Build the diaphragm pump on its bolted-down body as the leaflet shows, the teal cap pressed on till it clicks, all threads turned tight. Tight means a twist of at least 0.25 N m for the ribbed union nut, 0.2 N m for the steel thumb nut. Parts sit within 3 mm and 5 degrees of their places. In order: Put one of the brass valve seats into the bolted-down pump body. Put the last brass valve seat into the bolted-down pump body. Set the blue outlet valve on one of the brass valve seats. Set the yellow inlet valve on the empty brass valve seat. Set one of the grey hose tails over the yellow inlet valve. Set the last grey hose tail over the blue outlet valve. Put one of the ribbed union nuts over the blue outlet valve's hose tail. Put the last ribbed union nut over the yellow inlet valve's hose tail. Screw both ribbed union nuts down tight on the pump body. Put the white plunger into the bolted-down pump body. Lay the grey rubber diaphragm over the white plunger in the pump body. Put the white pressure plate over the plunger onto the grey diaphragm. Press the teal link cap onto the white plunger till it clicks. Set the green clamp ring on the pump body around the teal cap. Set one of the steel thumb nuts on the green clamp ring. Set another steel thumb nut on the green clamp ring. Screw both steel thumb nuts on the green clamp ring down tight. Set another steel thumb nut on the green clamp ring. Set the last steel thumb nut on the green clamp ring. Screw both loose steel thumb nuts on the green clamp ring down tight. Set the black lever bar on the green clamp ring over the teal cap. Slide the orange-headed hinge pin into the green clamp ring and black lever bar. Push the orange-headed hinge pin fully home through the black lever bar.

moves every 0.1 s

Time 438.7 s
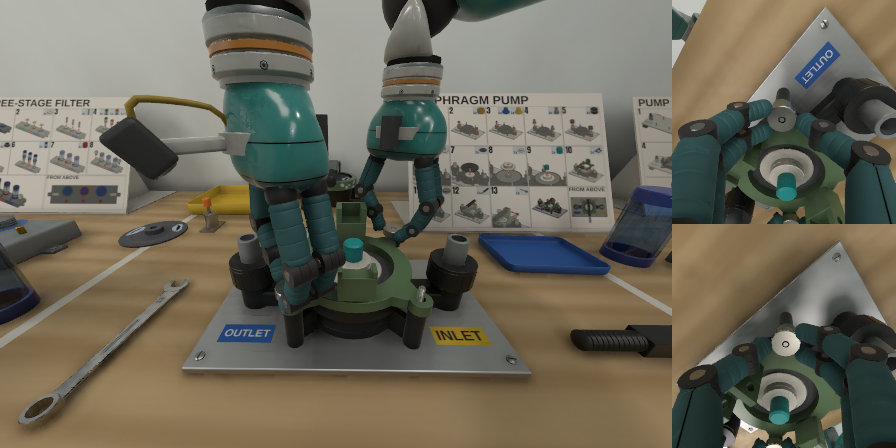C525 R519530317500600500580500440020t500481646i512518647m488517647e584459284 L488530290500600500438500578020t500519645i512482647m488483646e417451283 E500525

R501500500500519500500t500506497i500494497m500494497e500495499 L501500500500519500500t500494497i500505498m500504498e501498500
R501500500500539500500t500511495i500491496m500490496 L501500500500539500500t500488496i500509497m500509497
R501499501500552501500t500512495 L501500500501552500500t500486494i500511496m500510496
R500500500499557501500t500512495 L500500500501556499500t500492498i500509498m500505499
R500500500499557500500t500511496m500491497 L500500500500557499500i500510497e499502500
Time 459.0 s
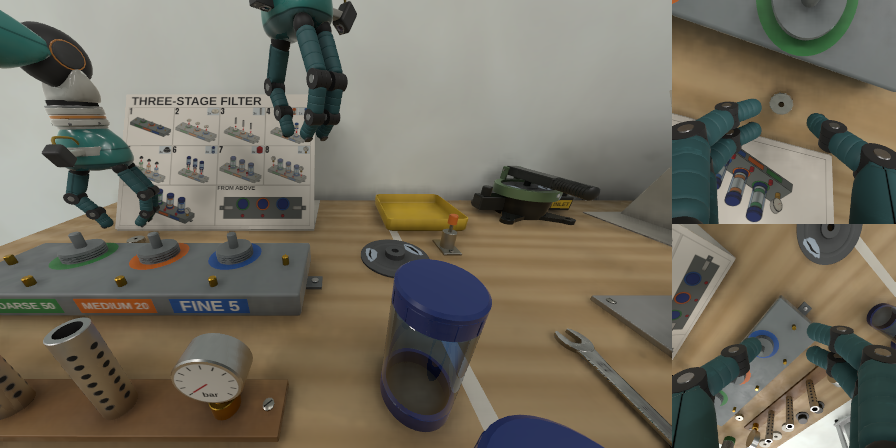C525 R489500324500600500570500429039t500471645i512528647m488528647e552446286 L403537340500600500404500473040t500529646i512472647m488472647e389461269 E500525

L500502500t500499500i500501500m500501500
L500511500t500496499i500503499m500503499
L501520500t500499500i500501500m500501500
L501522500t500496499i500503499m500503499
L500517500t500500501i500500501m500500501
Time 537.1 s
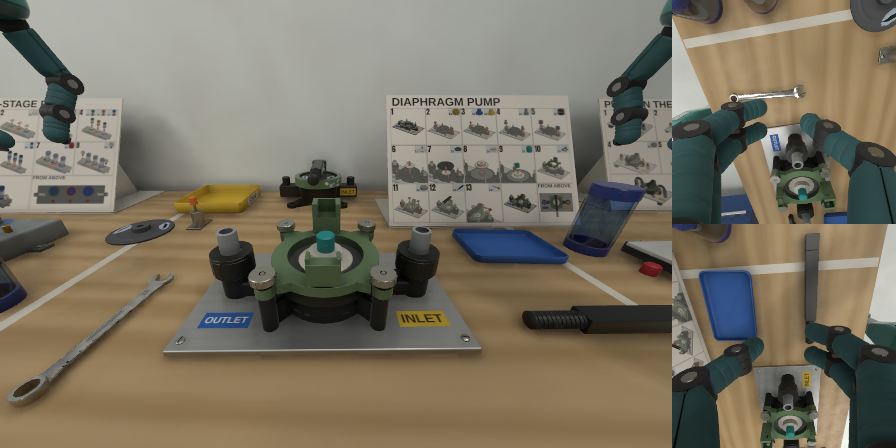C525 R581501308499600500502500400035t500473646i512526647m488526646e625448250 L423500306500600501518499598029t500523645i512477647m488477647e375444249 E500525

R518498504
hold
hold
hold
hold
hold
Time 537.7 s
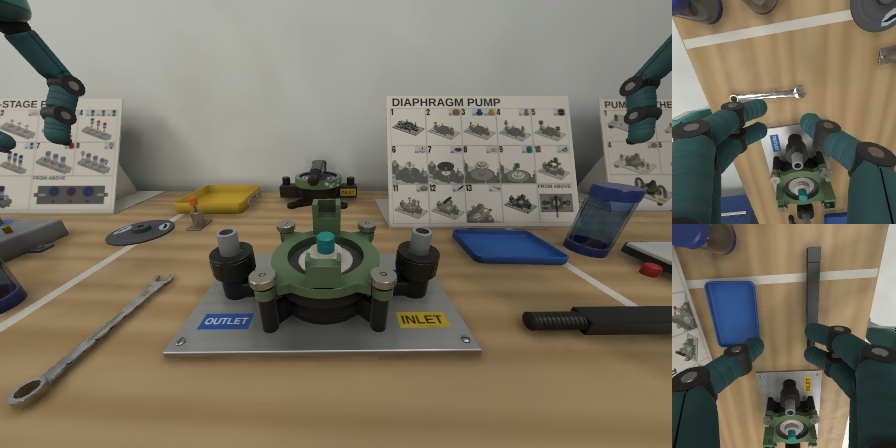C525 R584501308500600500502500400035t500473646i512526647m488526646e626448248 L423500306500600501518499598029t500523645i512477647m488477647e375444249 E500525

R501514489500501500500
R502530478500502500500
R503543473500503500500
R503551473500504500500
R502554479
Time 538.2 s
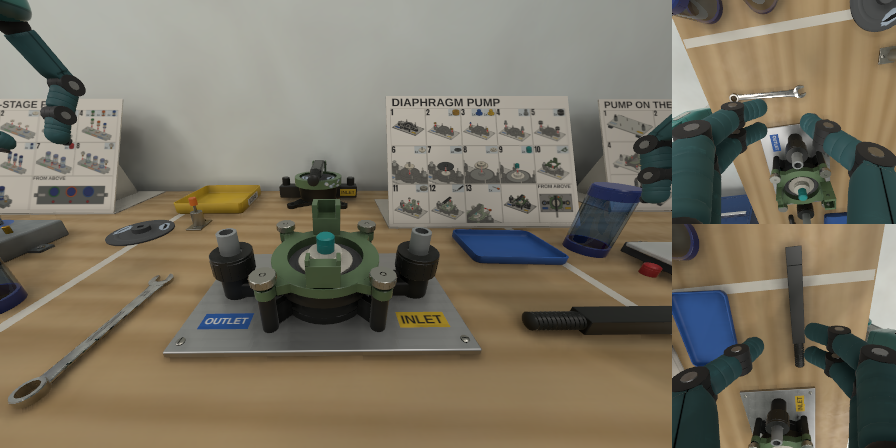C525 R585518298500600500497500400035t500473646i512526647m488526646e631451241 L423500306500600501518499598029t500523645i512477647m488477647e375444249 E500525

R501551488e502511500
R500541495
R500529499
R500515500
R500505500
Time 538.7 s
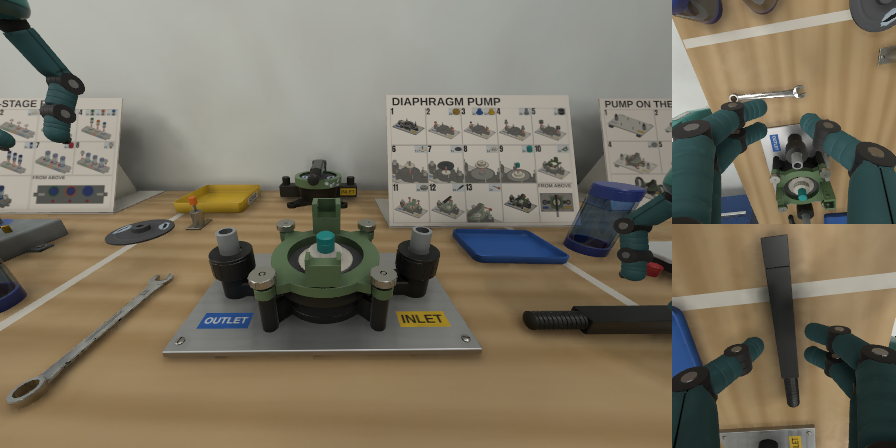C525 R585537294500600500497500400035t500473646i512526647m488526646e631456241 L423500306500600501518499598029t500523645i512477647m488477647e375444249 E500525

hold
hold
R498511499499497500500t500503499i500498499m500499500
R497522498499494500500t500506498i500495499m500496499
R498523499500495500500t500502500i500498500m500499500
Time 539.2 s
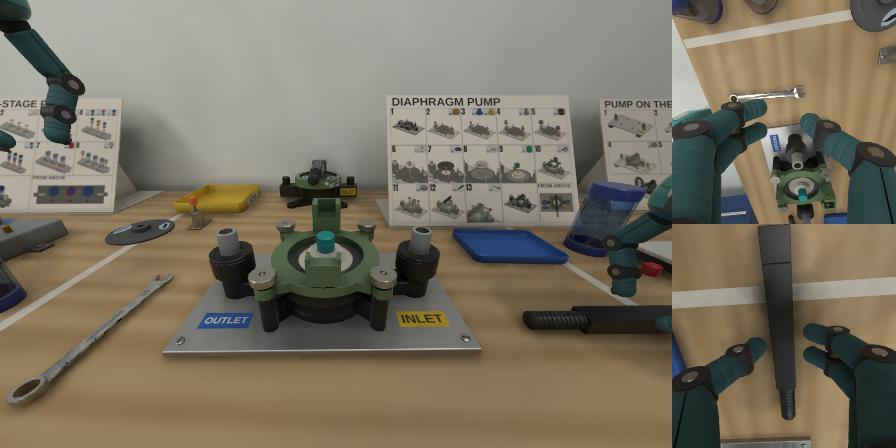C525 R584543294500600499502499400030t500477645i512524646m488524646e631458243 L423500306500600500518500598029t500523645i512477647m488477647e375444249 E500525

R499518500t500504499i500496499m500497499
R500510500t500498501i500501501m500500501
Ri500501500
Rt500497501
Rt500504500i500496500m500496500
Rt500505500m500494500
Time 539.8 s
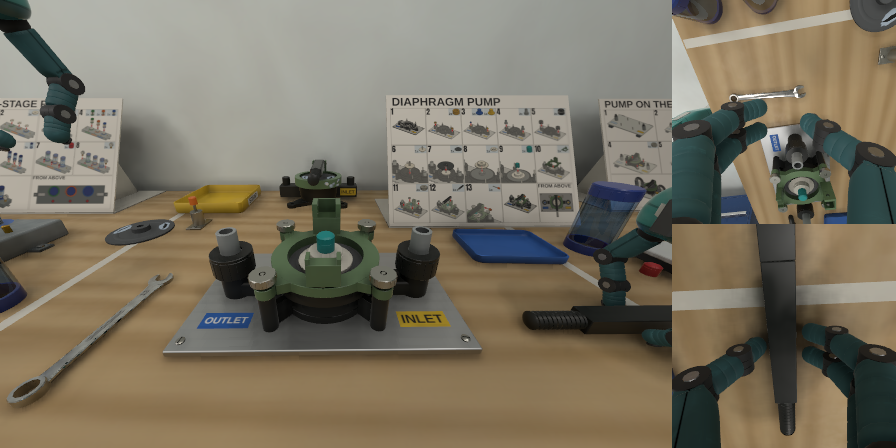C525 R584547294500600500503500400030t500476646i512523646m488523647e631461244 L423500306500600501518499598029t500523645i512477647m488477647e375444249 E500525

hold
Rt500505500i500495500m500495500
Rt500505500i500495500m500494500
Rt500499500i500495500m500499500
Rt500504498i500498499m500496498
Rt500510495i500494497m500492496
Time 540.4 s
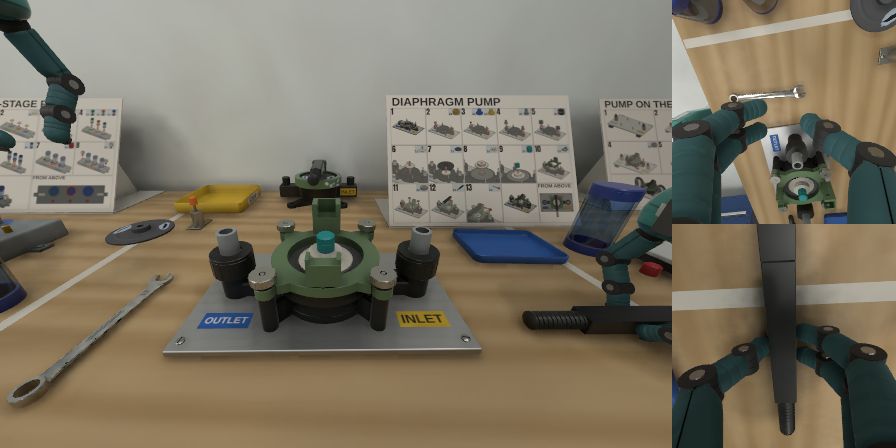C525 R584547294500600500503500400020t500480646i512518647m488517647e631461244 L423500306500600501518499598029t500523645i512477647m488477647e375444249 E500525

R500501500t500517493i500490496m500488495
Rt500517494i500489496m500488496
Rt500516494
Rm500488496
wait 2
R500484500
R500467500
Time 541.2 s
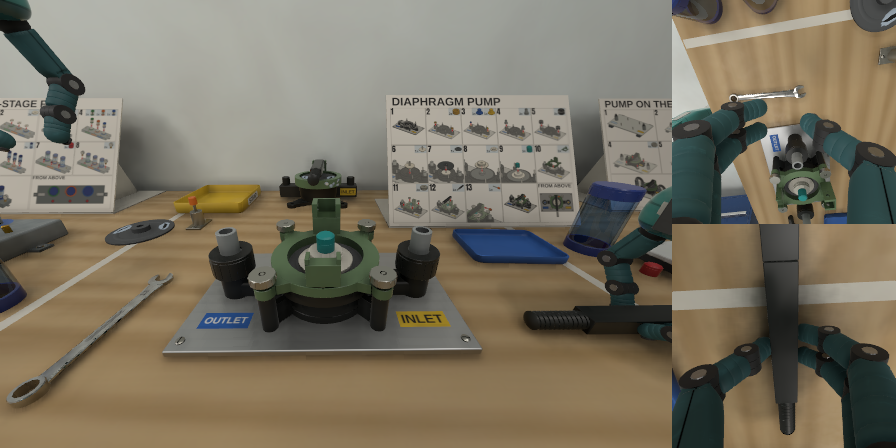C525 R584545294500600499503499400018t500483645i512518646m488517646e631460243 L423500306500600500518500598029t500523645i512477647m488477647e375444249 E500525

R500453501500496500500
R499446500500490500500
R496444500500482500500
R490448501499476499500
R472461503499473499500e490489517
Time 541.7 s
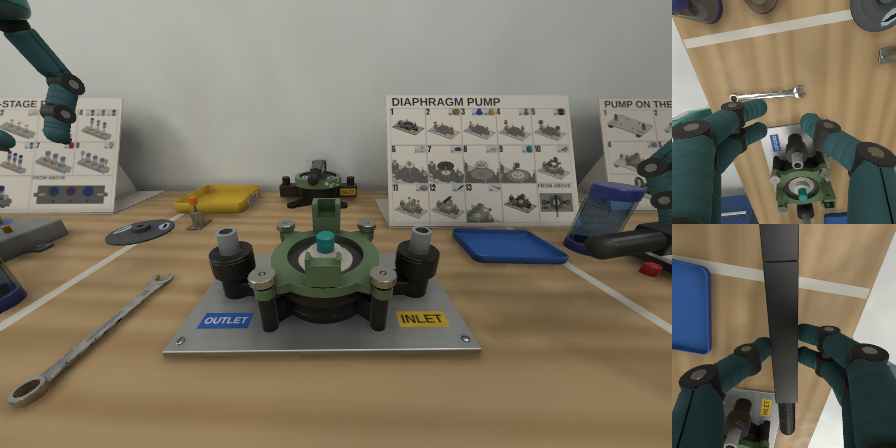C525 R582517294500600500528500404018t500483645i512517646m488517646e631450240 L423500306500600501518499598029t500523645i512477647m488477647e375444249 E500525

R455477505499473500500
R446489505499474500500
R443496506500476500500
R442500505500477501500
R442500505500477501500
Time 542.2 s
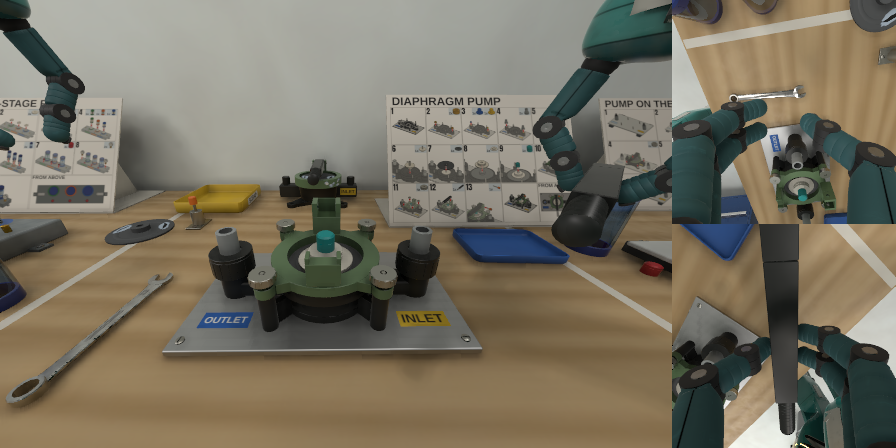C525 R557510296501600499566499425018t500483645i512517646m488517646e618451261 L423500306500600500518499598029t500523645i512477647m488477647e375444249 E500525

R442500505500476500500e460502539
R443500505500477500500
R443500504500477501500
R443500504500477501500
R444500505500477500500
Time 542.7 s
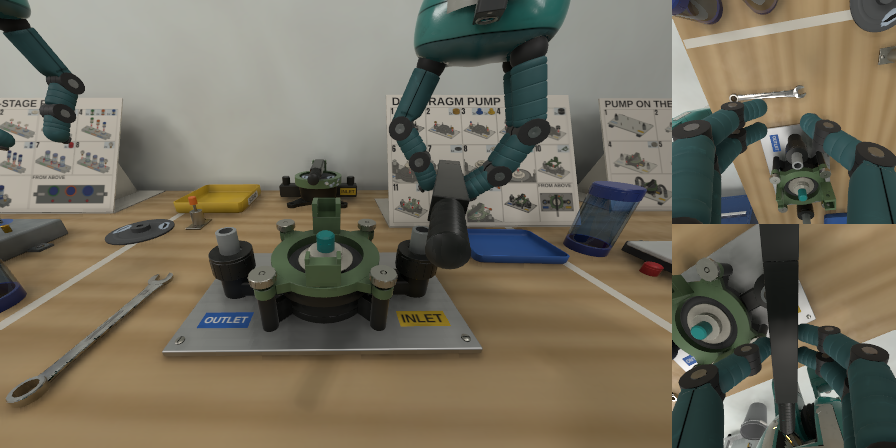C525 R523510299501600499594499466018t500483645i512518646m488517646e593453280 L423500306500600501518499598029t500523645i512477647m488477647e375444249 E500525

R444501505500477500500
R449505504500479501500
R457509503500481501500
R473514502500488500500
R487517501500495500500
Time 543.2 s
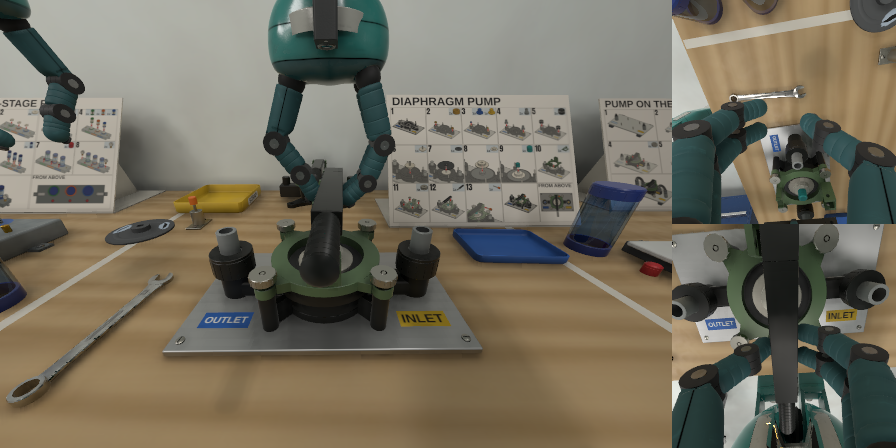C525 R499513301502600499600498500018t500483645i512517646m488517646e569457287 L423500306500600501518499598029t500523645i512477647m488477647e375444249 E500525

R496512500
R499504500
R500500500501500501500
hold
hold
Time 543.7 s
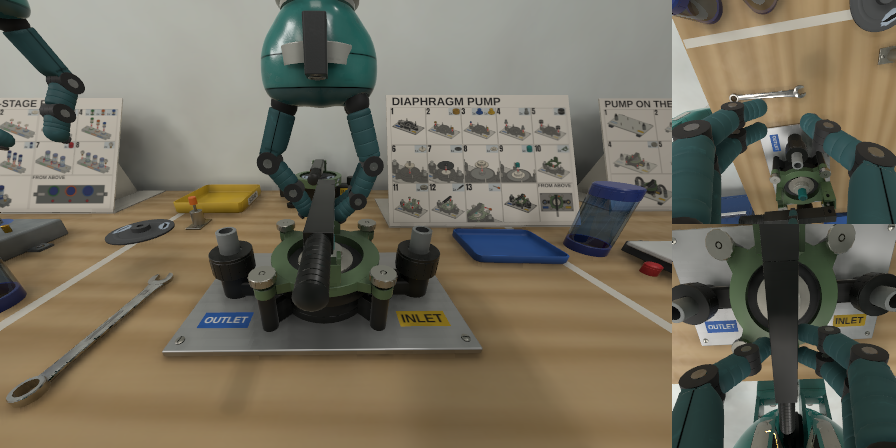C525 R497517302501600499600499503018t500483645i512517646m488517646e569459288 L423500306500600501518499598029t500523645i512477647m488477647e375444249 E500525

hold
R500502500499499500500
R500504500
R501505500499500499500
R501505500
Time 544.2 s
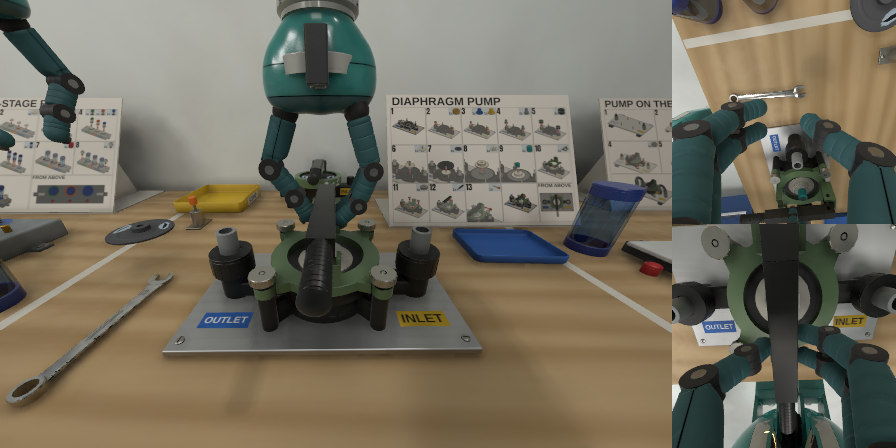C525 R497519302502600498600498503018t500483645i512517646m488517646e569460288 L423500306500600501518499598029t500523645i512477647m488477647e375444249 E500525

R500505500
R500505500
R500505500i500488495
R500505500
R500505500
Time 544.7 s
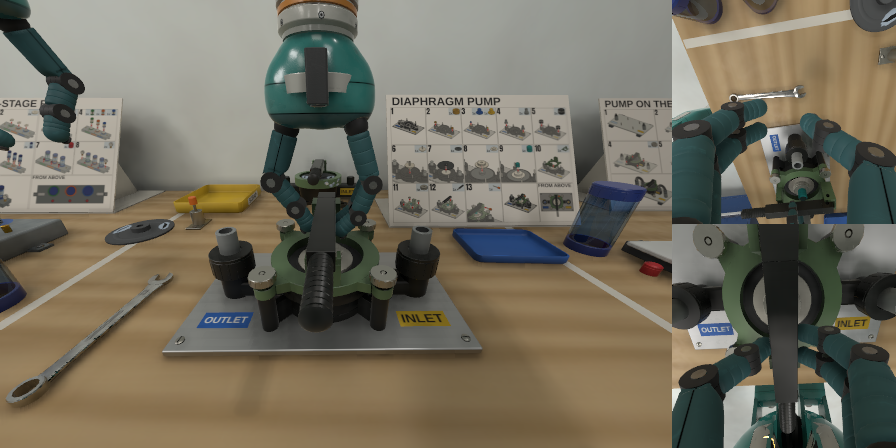C525 R497522302502600498600498503018t500483645i512517646m488517646e568461288 L423500306500600501518499598029t500523645i512477647m488477647e375444249 E500525

R500504500
R500504500
R500505500
R500505500
R500504500
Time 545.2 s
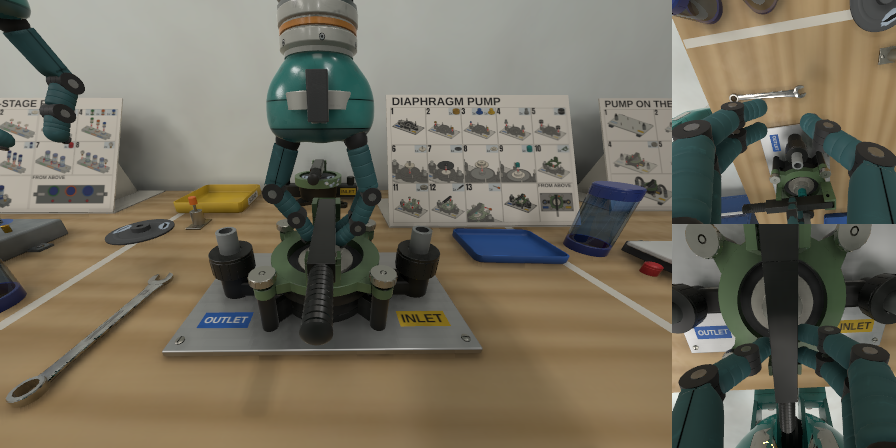C525 R497524302502600498600498503018t500483645i512517646m488517646e568463288 L423500306500600501518499598029t500523645i512477647m488477647e375444249 E500525

R500503500
hold
R500500500
hold
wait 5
R500500502
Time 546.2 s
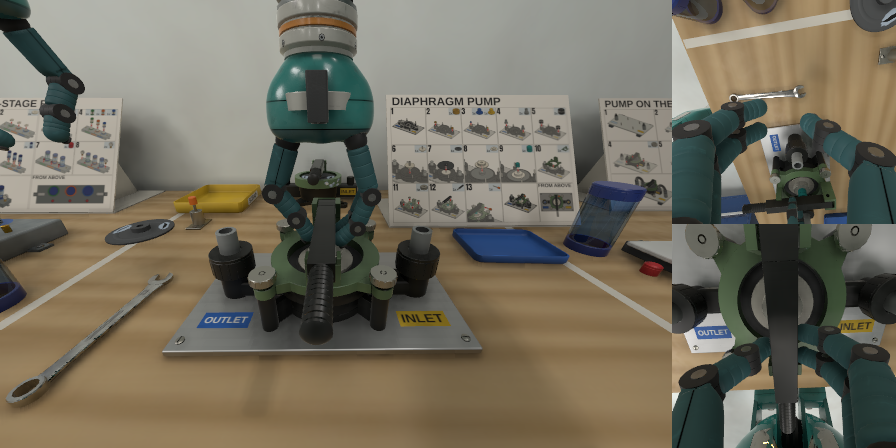C525 R497524302502600498600498503018t500483645i512517646m488517646e568463288 L423500306500600501518499598029t500523645i512477647m488477647e375444249 E500525

R500500504
R500500505
R500500505
R500500505
R500500500500500500500
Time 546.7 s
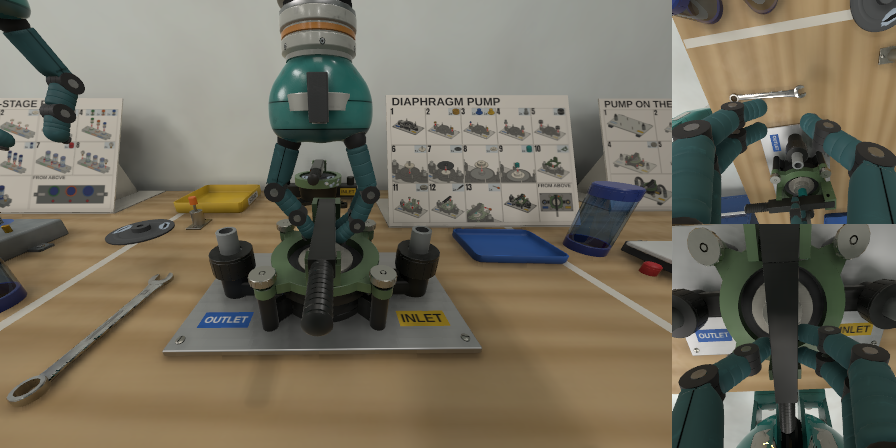C525 R497524303502600497600498504018t500483645i512517646m488517646e568463288 L423500306500600501518499598029t500523645i512477647m488477647e375444249 E500525

hold
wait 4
Rt500513495i500490497m500488496
Rt500506498i500495498m500495498
Rt500499500i500501500m500501500
Rt500498500i500502500m500502500
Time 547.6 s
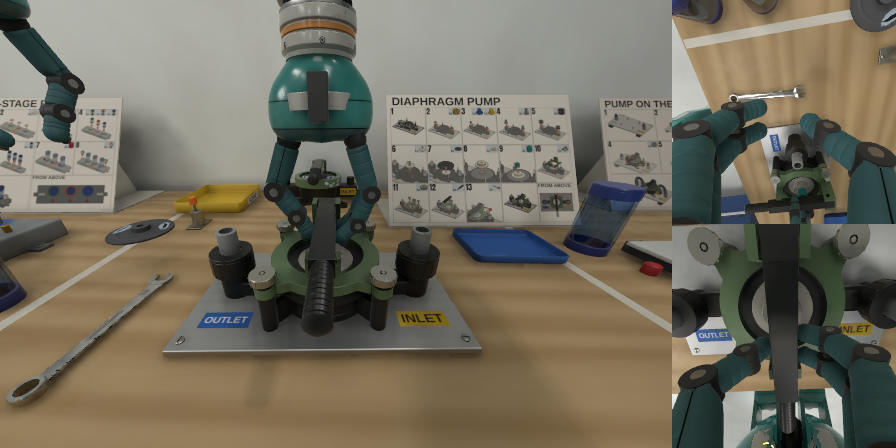C525 R497524303502600497600498503020t500481645i512519646m488518647e568463288 L423500306500600501518499598029t500523645i512477647m488477647e375444249 E500525

Rt500497500i500503500m500503500
R500498500t500497500i500503500m500503500
R500483500500501500500i500502500
R501468500500505500500t500498500m500503500
R502468503501524500500t500498500i500501500
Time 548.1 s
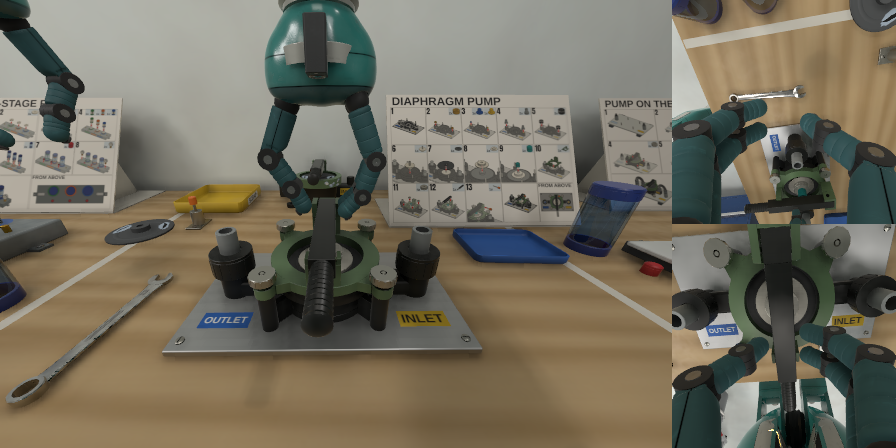C525 R497515303502600498600498495027t500478645i512522646m488522647e568459288 L423500306500600501518499598029t500523645i512477647m488477647e375444249 E500525

R505476508501543500500
R511482518500551500500
R518485529500553499500
R521488533500553499500i500501500
R521490534501553500500
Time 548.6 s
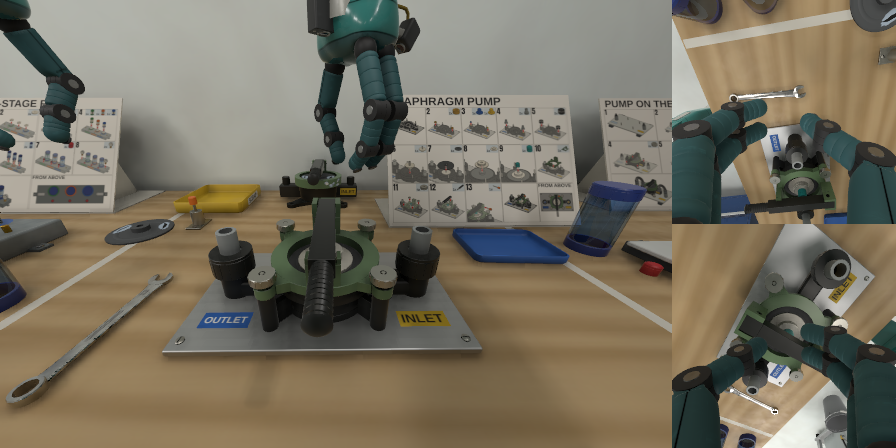C525 R505506316501600498552498415029t500476645i512523646m488523647e571452286 L423500306500600500518499598029t500523645i512477647m488477647e375444249 E500525

R521491533501553500500
R521491532501553500500
R520492531501552500500
R519492531501552500500
R518492529500550500500
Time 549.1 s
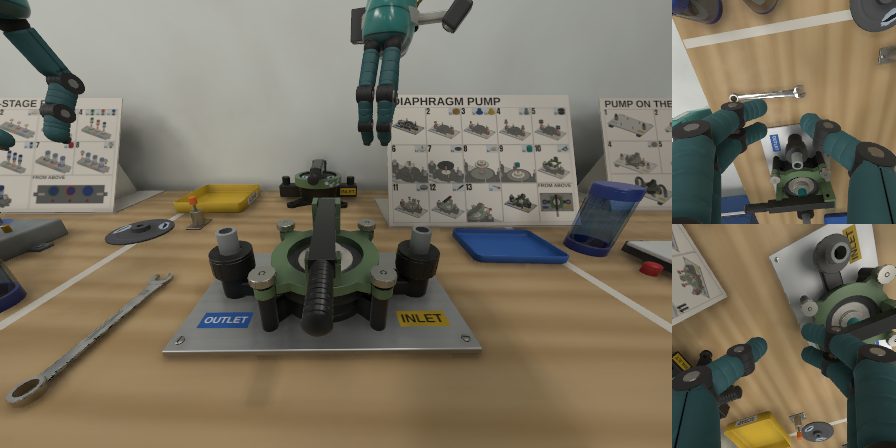C525 R516501334500600500456500410030t500476645i512523646m488523647e572449286 L423500306500600501518499598029t500523645i512477647m488477647e375444249 E500525

R516493525500543500500
R510496515501526500500
hold
hold
R500500500500500500500
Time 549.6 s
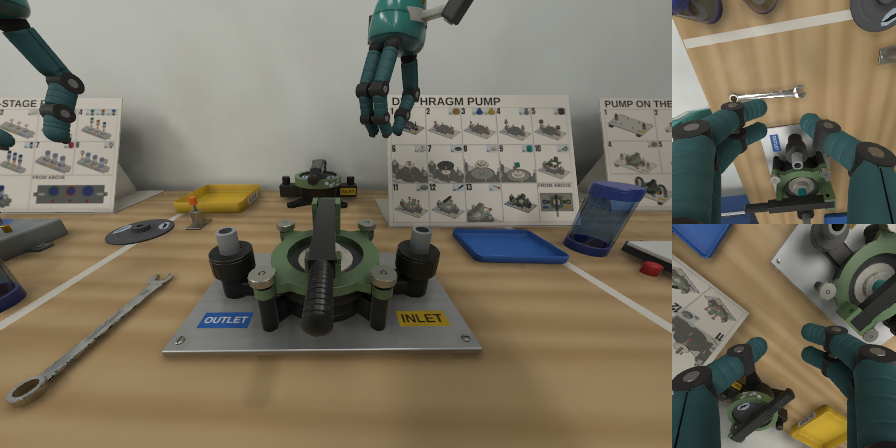C525 R519500339500600501430500429030t500476645i512523646m488523647e571449286 L423500306500600501518499598029t500523645i512477647m488477647e375444249 E500525

hold
hold
hold
B501503502
B503508506
B505514511
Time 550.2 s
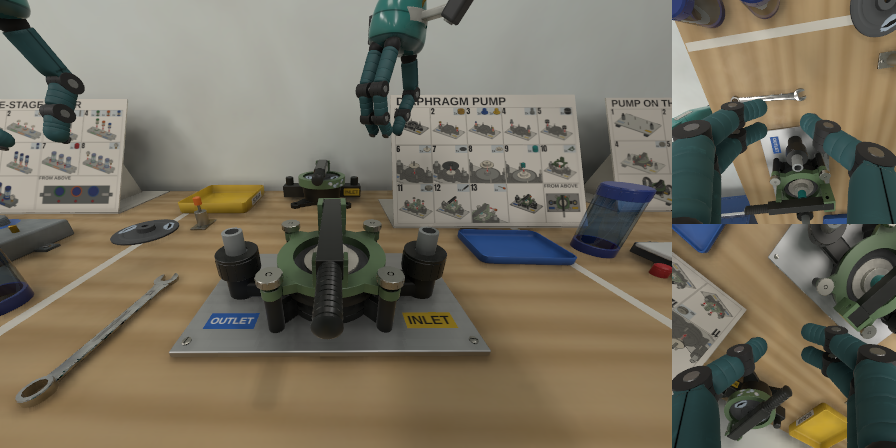C525 R519500340499600501430500429030t500476645i512523646m488523647e570449286 L423500306500600501518499598029t500523645i512477647m488477647e375444249 E500525

B507519515
B509524519
B511528522
B512531525
B512534527
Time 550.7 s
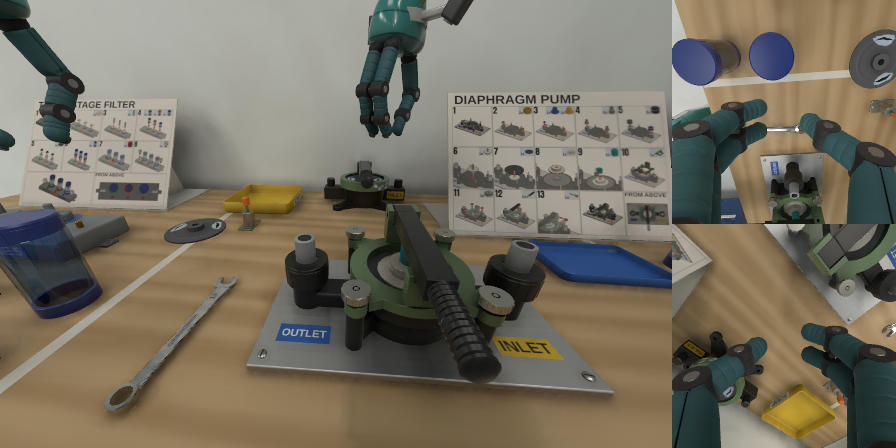C525 R519500340499600500430500429030t500476645i512523646m488523647e573449284 L423500306500600501518499598029t500523645i512477647m488477647e377444250 E500525

B512535528
R499500499 B513535528
B513535527
B513534527
B512532526
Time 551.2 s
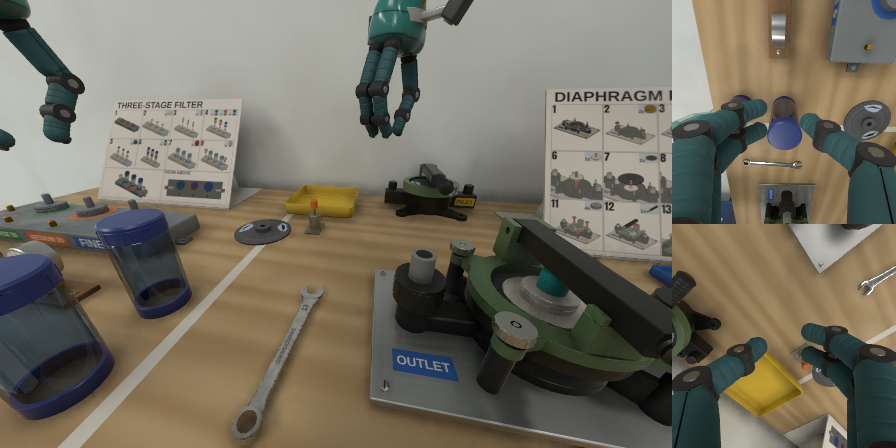C525 R519500339500600500430500429030t500476645i512523646m488523647e573449284 L423500306500600501518499598029t500523645i512477647m488477647e378444249 E500525

B510529523
B509525520
B508520516
R501500500500500500500 B506515512
B504510508
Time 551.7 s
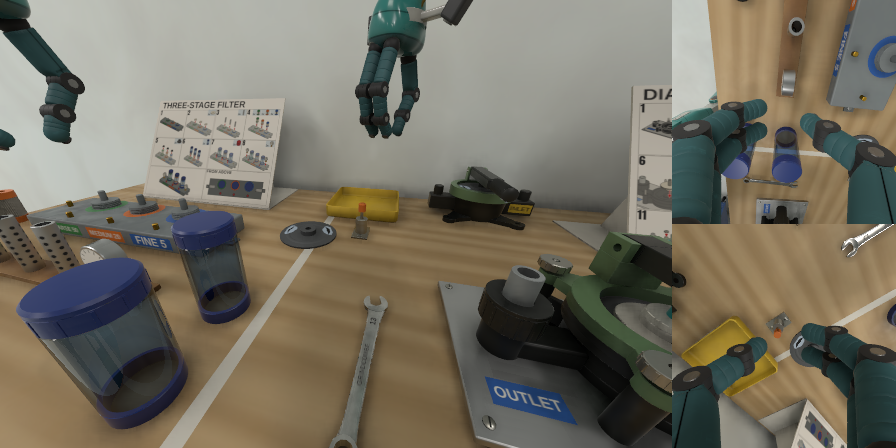C525 R519500339500600500430500429030t500476645i512523646m488523647e571449285 L423500306500600500518499598029t500523645i512477647m488477647e376444249 E500525

B502505504
hold
hold
hold
hold
